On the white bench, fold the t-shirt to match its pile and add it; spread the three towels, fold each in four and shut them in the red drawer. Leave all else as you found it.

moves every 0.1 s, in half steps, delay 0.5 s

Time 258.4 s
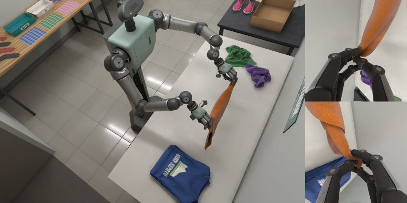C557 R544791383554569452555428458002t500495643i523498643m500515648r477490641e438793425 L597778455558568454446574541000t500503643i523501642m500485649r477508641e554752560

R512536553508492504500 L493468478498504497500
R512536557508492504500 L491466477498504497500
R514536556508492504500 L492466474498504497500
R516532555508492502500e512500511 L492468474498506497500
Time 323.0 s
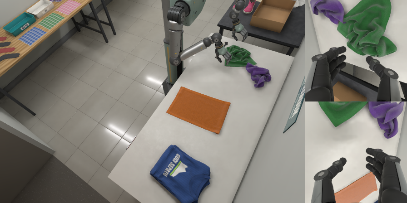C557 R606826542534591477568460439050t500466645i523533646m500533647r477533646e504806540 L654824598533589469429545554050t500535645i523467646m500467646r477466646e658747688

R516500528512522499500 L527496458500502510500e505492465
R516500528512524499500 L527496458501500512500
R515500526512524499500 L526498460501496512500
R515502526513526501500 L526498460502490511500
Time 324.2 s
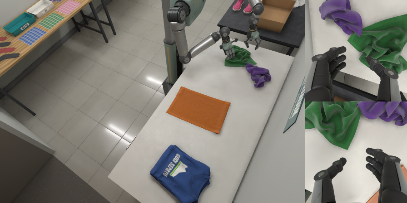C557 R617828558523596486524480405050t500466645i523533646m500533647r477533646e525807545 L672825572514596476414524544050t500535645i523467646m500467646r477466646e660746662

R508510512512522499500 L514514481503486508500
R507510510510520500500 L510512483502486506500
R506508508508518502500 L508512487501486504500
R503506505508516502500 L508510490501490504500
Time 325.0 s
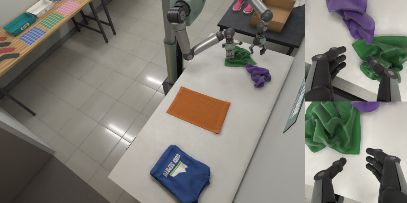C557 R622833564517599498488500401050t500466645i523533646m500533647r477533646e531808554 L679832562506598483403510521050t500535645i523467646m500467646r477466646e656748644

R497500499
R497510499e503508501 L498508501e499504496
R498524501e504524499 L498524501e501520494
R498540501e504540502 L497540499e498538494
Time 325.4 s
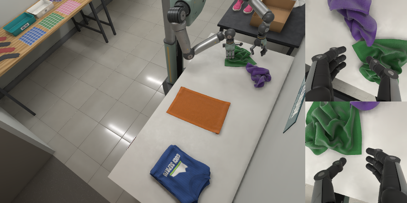C557 R622833564517599499484502401050t500466645i523533646m500533647r477533646e531808555 L680833561505598483402508519050t500535645i523467646m500467646r477466646e656748642

R500548500e502544506 L497548499e498546494
R497550499e500544507 L498548501e497548495
R497540499e501540504 L498540501e498542497
R497534499e503540501 L497534502e499538496
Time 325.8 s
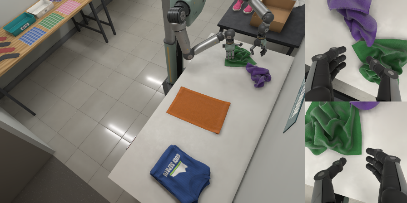C557 R622836564517599499484502401050t500466645i523533646m500533647r477533646e531810555 L680836562505598483402508519050t500535645i523467646m500467646r477466646e656750642

R498522501e508534497 L496522501e501530497
R498506501
hold
L498496501
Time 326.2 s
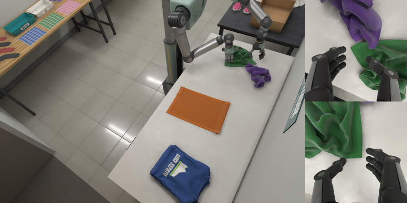C557 R622848564516599499484502401050t500466645i523533646m500533647r477533646e531820555 L680848561505598483402508519050t500535645i523467646m500467646r477466646e656760642

R496500501500502500500
R498500501
R500502500501500502500 L498502501502500499500
R500510500502500503500 L500510500506500501500
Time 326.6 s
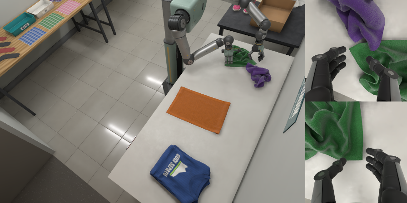C557 R622849564517599499484502401050t500466645i523533646m500533647r477533646e532824554 L680849561505598483402508519050t500535645i523467646m500467646r477466646e656764642

R497518499503500508500 L501516502508500504500
R499522498504500509500 L501522502510498508500
R501526497504500509500 L502526503513498508500
R499526498505502511500 L502526503514498507500
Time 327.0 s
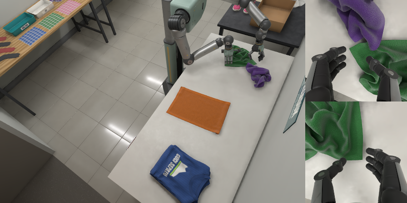C557 R622850564516599500483502401050t500466645i523533646m500533647r477533646e532824555 L680850562505599484402508519050t500535645i523467646m500467646r477466646e656764642

R499524498505502511500 L502524503512500507500
R500520500503500508500 L501518502511500505500
R498514501502500506500 L501510502507498503500
hold
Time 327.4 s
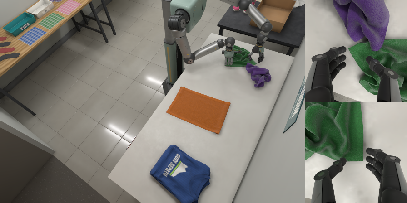C557 R622856564509600503483504402050t500466645i523533646m500533647r477533646e533824558 L681856562499600493402501518050t500535645i523467646m500467646r477466646e652764633

L496498505500500500500
hold
hold
L497498502
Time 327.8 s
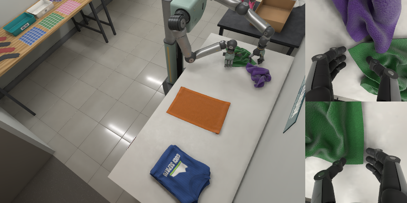C557 R622860564502600505482505402050t500466645i523533646m500533647r477533646e536824560 L682860562495600499402495517050t500535645i523467646m500467646r477466646e644764619

R497500499
R497502499
R498502501 L495500503
R499504503
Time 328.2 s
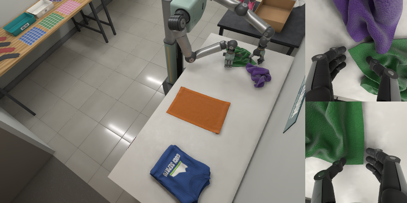C557 R622860564502600505482505402050t500466645i523533646m500533647r477533646e536824560 L682860562495600499402495518050t500535645i523467646m500467646r477466646e644764618

R498504501 L495500503
R498504501 L495500503
R498502501
R498504501 L495500503
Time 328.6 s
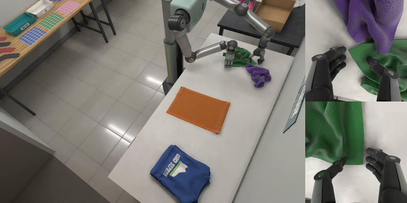C557 R622860564502600505482505402050t500466645i523533646m500533647r477533646e536824560 L682860562495600499402495518050t500535645i523467646m500467646r477466646e643764618

L495502503
R500504500
hold
Lr500501501
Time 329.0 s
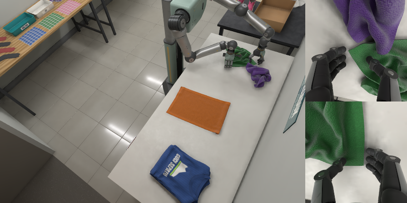C557 R622861564503600505482505402050t500466645i523533646m500533647r477533646e536824561 L682860562495600499402495518050t500535645i523467646m500467646r477467646e643764617

Rr500501501
Rt500502500i500499500m500499500r500499501 Lt500498500i500501501m500501501
R499504503t500505500i500495500m500495500r500496500 L491502504t500495500i500504500m500505500r500504500
R499504506r500495500 L489502505i500505500r500505500
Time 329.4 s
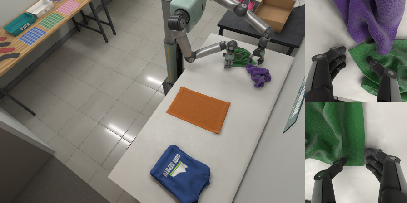C557 R622861564502600505481505402050t500466645i523533646m500533647r477533646e536824561 L682860562496600499402496518050t500535645i523467646m500467646r477467646e642764617

R498502508t500505500i500495500m500495500 L487502506501500502500t500495500i500505500m500505500
R500502510t500505500i500495500m500495500r500496500 L487502506t500495500i500505500m500505500r500505500
R498502508t500505500i500495500m500495500r500496500 L486500505t500495500i500505500m500505500r500505500
R498502508t500505500i500495500m500495500r500496500 L487502506t500495500i500505500m500505500r500505500
R500502510t500505500i500495500m500495500r500496500 L487502506t500495500i500505500m500505500r500505500
R500504510t500505500i500495500m500495500r500496500 L487502506t500495500i500505500m500505500r500505500
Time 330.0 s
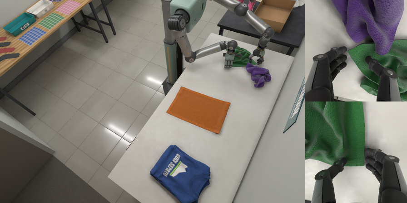C557 R622861565502600504482505402042t500470645i523529646m500529647r477530646e536824561 L681860562496600500402496518042t500531645i523471647m500471647r477469646e643764618

R498504508t500505500i500495500m500495500r500496500 L489502505t500495500i500505500m500505500r500505500
R498502508t500505500i500495500m500495500 L489500505t500495500i500505500m500505500r500504500
R498502508t500505500i500495500m500495500r500496501 L489502505t500495500i500505500m500505500r500504500
R498504508t500505500i500495500m500495500r500496501 L491502504t500496500i500505500m500505500r500504500
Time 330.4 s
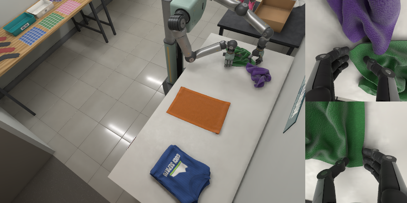C557 R623861566502600505482505402031t500475645i523524647m500524647r477526646e536824562 L679860563495600500402496518031t500525645i523476647m500476646r477475646e645765621

R498504508t500504500i500495500m500495500 L491500504t500496500i500505500m500505500r500504500
R498504508t500504500i500495500m500495500r500495500 L491502504t500496500i500505500m500505500r500504500
R499504506t500504500i500495500m500495500r500495500 L493502504t500496500i500505500m500505500r500504500
Rt500504500i500495500m500495500r500495500 Lt500497501i500505500m500505500r500504500
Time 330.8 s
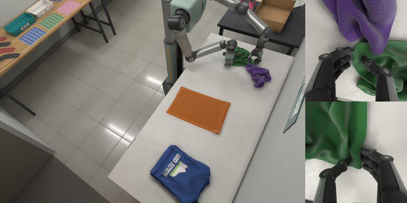C557 R623861567503600505482505402021t500480645i523519647m500519646r477523646e536824562 L678860563495600500402495518021t500520645i523481647m500481646r477479646e646766623

Rt500504500i500495500m500495500r500496500 Lt500497501i500505500m500505500r500504500
Rt500504500i500495500m500495500r500496500 Lt500496501i500505500m500505500r500504500
Rt500499500i500494499m500494499r500495500 Lt500496500i500505500m500505500r500504500
Rt500499500i500494499m500493499 Lt500499500i500505500m500506500r500504501
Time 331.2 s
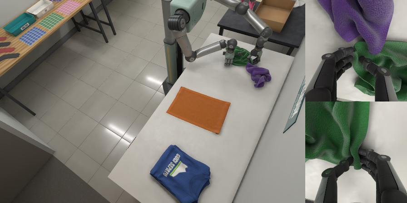C557 R623861569502600505482505402011t500485644i523513647m500513647r477519646e537823562 L676860563495600500402495518011t500515644i523487647m500486646r477484646e647766624

Ri500494499m500493499r500495500 L499502503i500506499m500507499r500504500
Ri500495500m500493499r500495500 Li500506500m500508499r500505500
Ri500494500m500493499r500495500 L497502502m500503499r500506500
Rm500497499r500495500 Lt500499499r500505500
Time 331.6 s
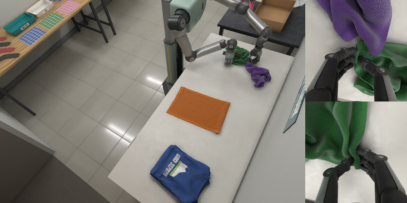C557 R623861569503600505482506402006t500486645i523509647m500510647r477514646e537824563 L676860563495600500402495518004t500512645i523492647m500490647r477488646e647766624

Rr500495500 Lr500506499
Rr500495500 L497500502t500495498i500503499m500505498r500502499
Rr500495500 Lt500486494i500507496m500510496r500505497
Rt500509496i500494497m500494497r500497498 Lt500478489i500511494m500515494r500509495
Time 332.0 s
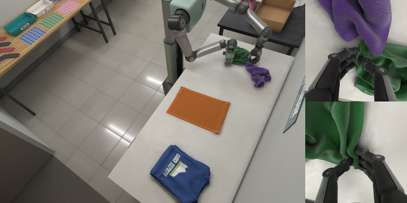C557 R623861569503600505482506402005t500484645i523505647m500507648r477508647e537824562 L676860563495600500402495518003t500514646i523497647m500493648r477492647e647766624

Rt500518492i500489494m500489495r500494496 Lt500475487i500512494m500517493r500510495
Rt500525487i500485492m500484493r500490494
Lm500517492r500504498
Ri500491495r500495497 Lm500518492
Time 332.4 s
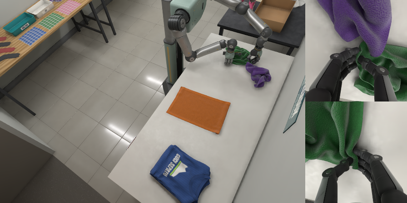C557 R623861569503600505482506402005t500484645i523502648m500507647r477502647e537824562 L676860563495600500402495518003t500513645i523500646m500492648r477498646e647766624

Rt500522489r500498499
Li500501499
hold
hold
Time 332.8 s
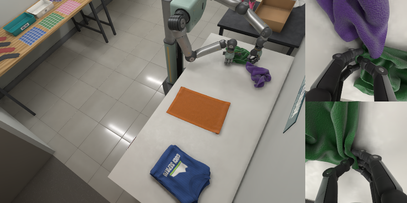C557 R623862569503600505482506402002t500487644i523496645m500506647r477496643e537824563 L676860563495600500402495518001t500510645i523510642m500491648r477506642e647766625

R496496498495496496500 L497496509493504497500
R493490497491490494500 L494492516488508493500
R494484499489486491500 L491486523484512491500
R494480499488486489500 L489484522483514492500
R492478496486486490500 L489480522482514491500
R493476493485484488500 L489478522481514489500
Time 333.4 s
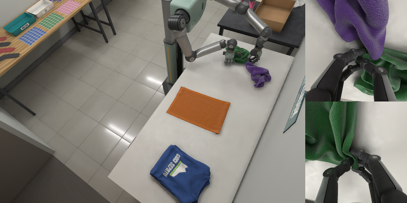C557 R623861569504600504483505402002t500487644i523496644m500506647r477493641e536824562 L676860564496600498402496519001t500509644i523511641m500490648r477507641e649766628

R493472490484482487500 L490476521479516490500
R492468491484482487500 L491474523478516489500
R493466493485480488500 L489472522478514489500
R492464491483478490500 L489466522481514489500
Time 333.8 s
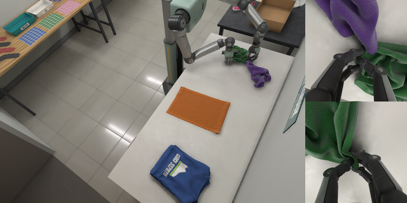C557 R622858568511599495493496400001t500488644i523496644m500507647r477493641e533824556 L675857568502599486404506528001t500508644i523511641m500489648r477507641e656768647

R494460487483478492500 L490462521484510491500
R494458485482476495500 L492460520487506495500
R495452482483474497500 L492454520487506495500
R497450481482474498500 L491450518486506493500
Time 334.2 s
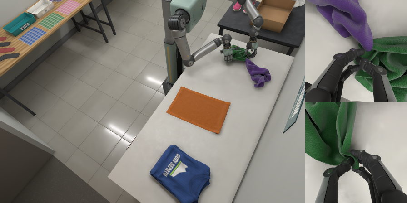C557 R621850566522596484508482402001t500488644i523496644m500507648r477493641e530822546 L673850573510594468410522537001t500507644i523511641m500489649r477507641e659769667

R500446478481472496500 L489446519486506493500e498478550
R500442476481472496500 L491442518486506493500
R499440474481472496500t500520489 L492440517487508492500
R500440476479472495500m500482492 L491440516487508492500
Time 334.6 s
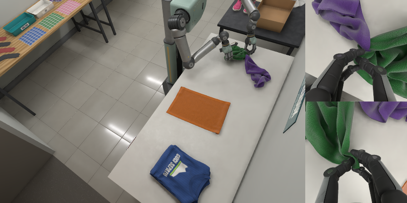C557 R621842562529593477523470407001t500489644i523495644m500508648r477493641e530819537 L672842577512590459413530539000t500507643i523511641m500489649r477507641e658767680

R503442476479472495500 L490440514486506493500
R503440476481472496500 L492438513486506493500
R504438478481478493500 L491438511490504490500
R505440479484486491500 L491438508494502485500
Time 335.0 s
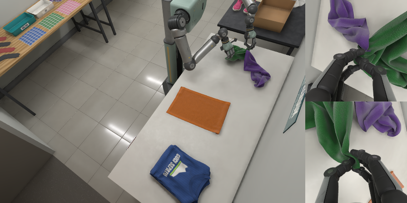C557 R621830557537588471540457419001t500490644i523495644m500508648r477493641e532815530 L671830581516584449417539540000t500507643i523511641m500488649r477507641e657762692

R505440479488488489500 L490440507497502481500
R507440478488488489500 L492438506498502479500
R507440478488490489500 L490440507498502479500e501474502
R508442480488490489500 L492440506499500481500
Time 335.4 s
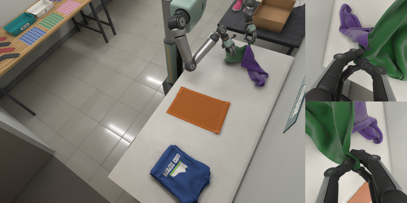C557 R623815552547581465552443437001t500490643i523495644m500509648r477493641e533812525 L669815584520578440422550539000t500506643i523511641m500488649r477507641e655758701

R508442480488490489500 L492442506499500481500m500522491
R508446480488492489500 L492444506498502482500
R509446482490492490500 L493446504499502484500
R509450484492492491500 L493450504499500484500
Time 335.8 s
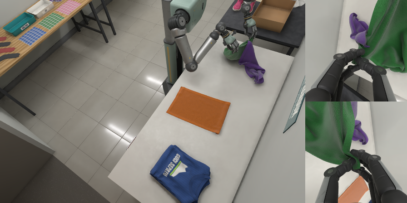C557 R626802547556574463552433447001t500490643i523496644m500509649r477493641e534809522 L668802585530573439431561539000t500506643i523511641m500488649r477507641e655754703

R509452484492492491500e512490492 L492450503499500484500
R507454486490492492500e510490490 L494454502498500487500
R507458486492494491500 L494456502499500488500
R508460487493494493500 L494460502499500488500
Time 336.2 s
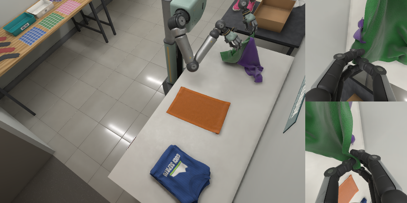C557 R628791543564566461550426456001t500491643i523495644m500509649r477493641e536806519 L667791587539568438440570538000t500506643i523511641m500488649r477507641e656749703

R507464488493494493500 L494464502499500488500
R506468491494496494500 L496468501500500490500
R501482494 L497480499
R499492498499498498500 L497490499
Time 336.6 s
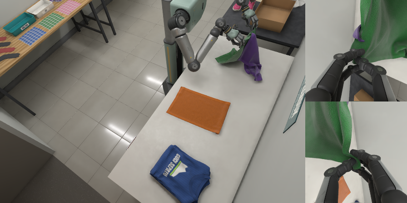C557 R631781540570560461548420463001t500491643i523495644m500509649r477493641e538804518 L666781587546563437447576537000t500505643i523511641m500488649r477507641e657745701

hold
hold
hold
hold
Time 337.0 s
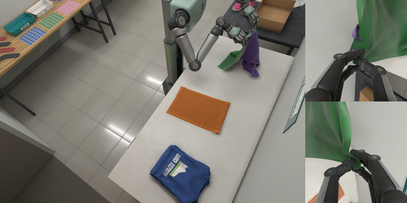C557 R632776538573557461546418467001t500491643i523495644m500509649r477493641e540804518 L666776587549560437451579538000t500505643i523511641m500488649r477507641e658743699

L496498501
hold
hold
hold
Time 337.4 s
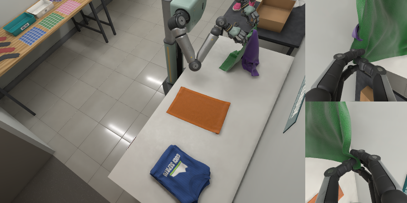C557 R633776539573556461546418467000t500491643i523495644m500509649r477493641e540804519 L666776587549560437451579538000t500505643i523511641m500488649r477507641e658743699

hold
hold
R497494499 L496492501e498492504
R497484499 L496482501e499480503
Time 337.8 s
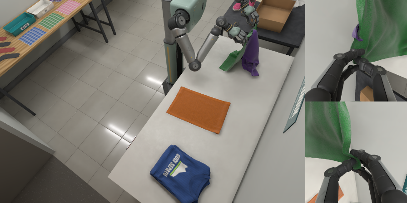C557 R633776539573556461546418467000t500491643i523495644m500509649r477493641e540804519 L666776587549560437451579538000t500505643i523511641m500488649r477507641e658743699

R496472501 L496470501499500498500e502472503
R494462499e515478504 L496462501e500466500
R497448499e515464504 L500448500e502458499
R498444501e509454503 L499444498e501452497
R496454501e502458503 L496452501e500458500
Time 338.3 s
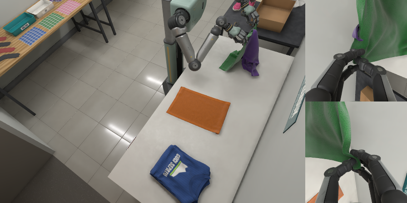C557 R633774538573556461546417467000t500491643i523495644m500509649r477493641e539801518 L666774587549560437451579538000t500505643i523511641m500488649r477507641e658740699

R494458499e499460503 L496456501e500460500
R496458501e499460503 L496458501e500460500
R496460501e499462503 L496458501e500462500
R497458499e501460502 L497456499e500462500
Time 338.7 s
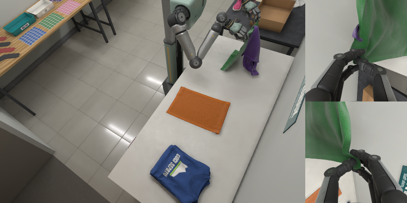C557 R633765538573556461546418467000t500491643i523495644m500509649r477493641e541794519 L666764587549560436452579537000t500505643i523511641m500488649r477507641e658731699

R497456499e501460502 L497456499e500462500
R497458499e499462503 L496458501e500462500
R496460501e499462503 L496458501e500462500
R496460501e499462503 L496458501e500462500
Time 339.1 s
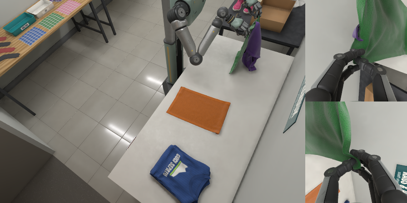C557 R632756539573556461546418467000t500491643i523495644m500509649r477493641e541785519 L665755587549560436452579537000t500505643i523511641m500488649r477507641e658722699

R496460501e499462503 L497458499e500462500
R497460499e499462503 L497460499e500462500
R497464499e496462501 L497464499e499464503
R497476499e490468500 L496474501e498472504
